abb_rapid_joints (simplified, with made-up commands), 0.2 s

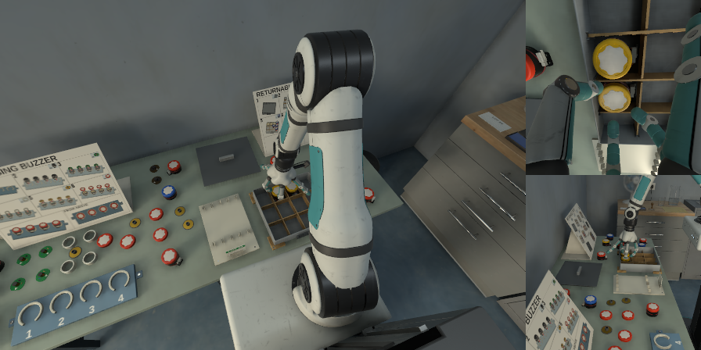R joints 10 35 125 5 17 -141, 481 -70 870, 6 1 -100, -58 81 -3, 55, tips 0 -36 147, 112 -36 130, 20 29 147, -21 29 147, -108 -35 133. Torso joints 752. Base. Camera 12 163 1687, 54 -19 -82, -33 -95 0
MoveAbsJ [10.4,34.6,125.1,4.7,16.8,-140.7], v10, fine, tool0;
g_MoveTo 55.1;
Set_thumb [0.0,-35.9,147.1];
Set_index [112.3,-36.4,129.6];
Set_middle [20.5,28.5,146.7];
Set_ring [-21.1,28.8,146.7];
Set_little [-108.2,-35.5,133.4];
Set_torso [751.6];
Set_base [0.0,0.0,0.0];

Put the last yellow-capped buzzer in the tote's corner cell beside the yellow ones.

MoveAbsJ [13.9,34.0,121.3,4.2,22.1,-133.6], v200, fine, tool0;
g_MoveTo 56.6;
Set_thumb [0.0,-36.6,147.1];
Set_index [112.4,-36.3,129.5];
Set_middle [21.5,29.5,146.7];
Set_ring [-21.1,29.8,146.7];
Set_little [-112.4,-36.5,129.2];
Set_base [0.0,0.1,0.0];
